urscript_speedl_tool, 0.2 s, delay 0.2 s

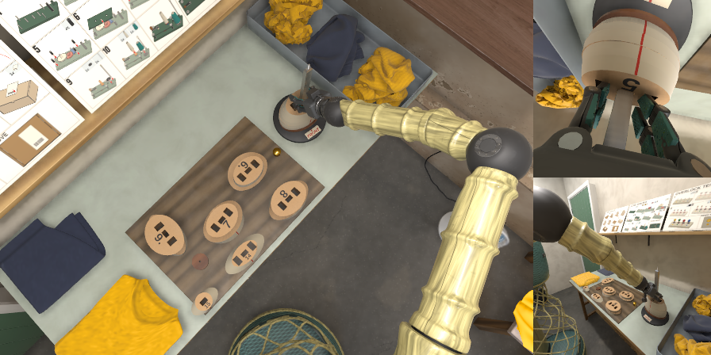R 112 1289 624, -39 74 55, -81 1 -58, 47. Base. Camera 1452, -1 97 26, 100 1 0

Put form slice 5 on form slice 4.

speedl(in_tool([0.002, -0.001, -0.001, -0.01, -0.02, 0.01]), a=5)
rq_move(115)
set_base([0.000, 0.000, 0.00])
